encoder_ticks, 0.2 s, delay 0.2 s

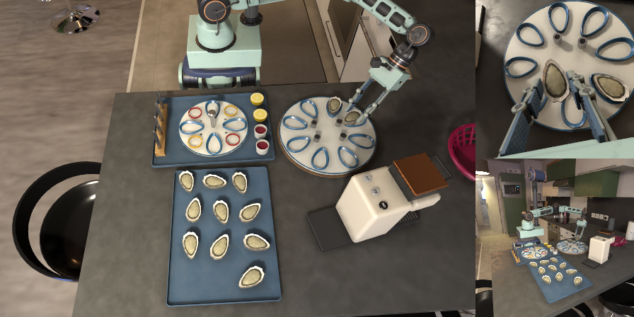R joints -98 79 -76 62 41 89 101, 346 466 116, 27 -47 -84, -87 -49 -1, 43. Torso joints 446. Base. Camera 1064 61 973, -54 1 -84, 3 100 -1
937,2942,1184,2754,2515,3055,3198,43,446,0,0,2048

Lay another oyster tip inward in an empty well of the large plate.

965,2997,1204,2606,2561,3135,3340,40,446,0,0,2048
